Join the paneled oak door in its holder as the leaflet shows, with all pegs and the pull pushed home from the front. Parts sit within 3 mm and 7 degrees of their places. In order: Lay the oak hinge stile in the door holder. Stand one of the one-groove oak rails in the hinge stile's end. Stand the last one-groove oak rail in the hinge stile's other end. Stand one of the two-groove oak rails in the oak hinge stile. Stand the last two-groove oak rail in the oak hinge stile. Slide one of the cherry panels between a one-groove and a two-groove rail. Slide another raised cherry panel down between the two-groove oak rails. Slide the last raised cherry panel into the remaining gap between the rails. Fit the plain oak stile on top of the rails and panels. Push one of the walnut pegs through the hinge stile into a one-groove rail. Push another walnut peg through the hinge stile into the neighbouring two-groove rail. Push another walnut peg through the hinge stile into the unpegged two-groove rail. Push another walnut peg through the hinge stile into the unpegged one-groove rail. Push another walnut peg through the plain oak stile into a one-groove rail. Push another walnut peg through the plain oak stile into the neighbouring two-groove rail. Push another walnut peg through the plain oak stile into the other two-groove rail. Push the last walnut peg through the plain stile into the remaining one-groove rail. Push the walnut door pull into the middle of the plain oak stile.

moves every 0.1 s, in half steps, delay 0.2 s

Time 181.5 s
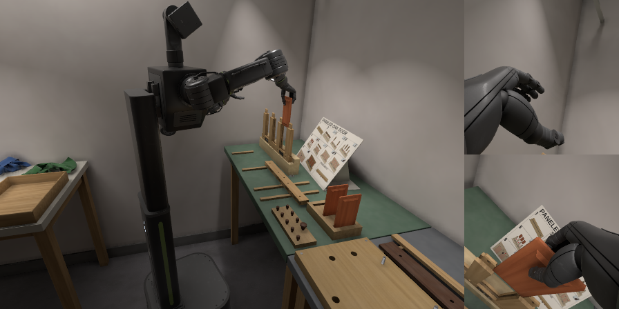C523 R576566583499600500593501536008t513528604i517549605m503549605r489547602l477544591e541512499 L516556613597512521507569428062t513498604i518423605m503423606r489422602l477422591e407600594

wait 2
Rm501497499l500499500
hold
R497498498
hold
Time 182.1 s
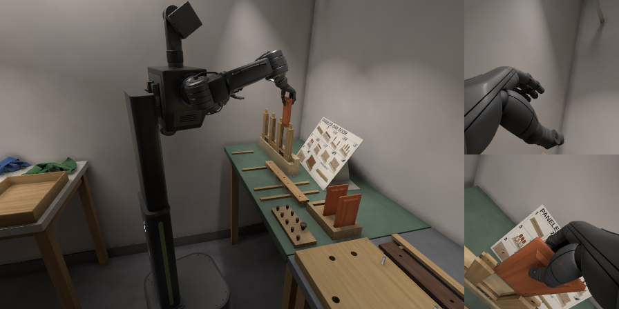C523 R575566583499600500593501536008t513528604i517549605m503549605r489547602l476545592e541512499 L516556613597512521507569428062t513498604i518423605m503423606r489422602l477422591e407600594

hold
R497508498
R497520498
R498540496e501516508
R500556497
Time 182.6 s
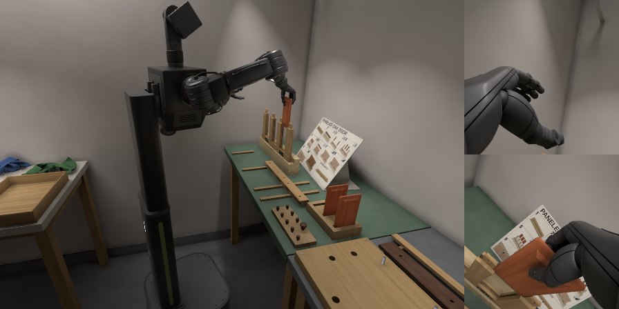C523 R575567583499600500593501536008t513528604i517549605m503549605r489547602l476545592e541513500 L516556613597512521507569428062t513498604i518423605m503423606r489422602l477422591e407600594

R498566496
R497570498
R497572498
R497574498
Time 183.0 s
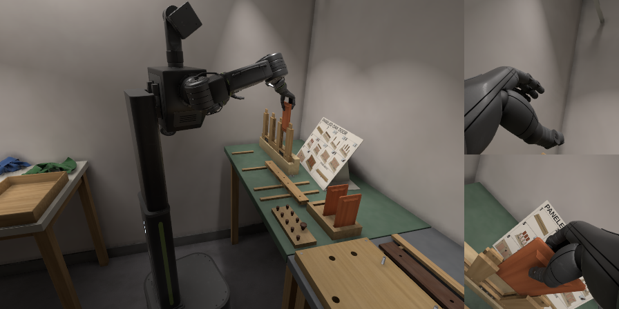C523 R575576583499600500593501536008t513528604i517549605m503549605r489547602l476545592e541517501 L516556613597512521507569428062t513498604i518423605m503423606r489422602l477422591e408600594

R500572497
R498572496500500500500e500540517
R498570496e497536518
R498566496
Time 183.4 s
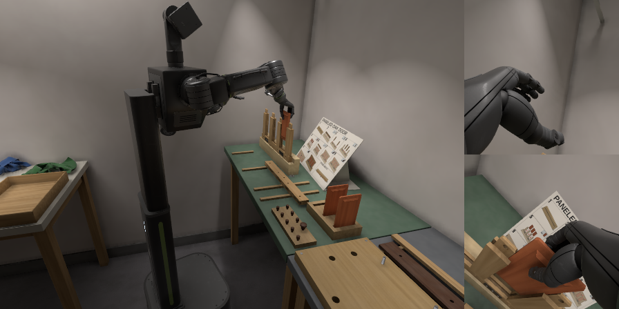C523 R575589584499600500593502536008t513528604i517549605m503549605r489547602l476545592e542524502 L516556613597512521507569428062t513498604i518423605m503423606r489422602l477422591e408600594

R498556496
R497542498
R498530496t497516495r501500500l501498499
R498522496
